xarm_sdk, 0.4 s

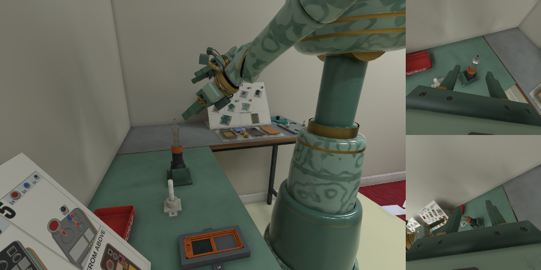R 401 -300 333, 83 42 -37, 23 -86 -44, 55. L 415 -28 247, 69 -36 -63, -46 -89 1, 59. Base. Camera 400 539 374, -2 -94 -33, -100 3 -2
right.set_servo_cartesian([400.7, -299.9, 333.5, -130.1, -54.5, -28.8])
right.set_gripper_position(424)
left.set_servo_cartesian([415.2, -27.8, 246.5, 179.3, -50.9, -27.0])
left.set_gripper_position(460)
base.move(0.0, 0.0, 0.0)

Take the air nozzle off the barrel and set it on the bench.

right.set_servo_cartesian([438.5, -281.7, 307.7, -133.0, -35.3, -37.4])
left.set_servo_cartesian([416.1, -27.3, 241.2, 179.3, -50.8, -26.9])
base.move(0.2, -0.2, 0.0)
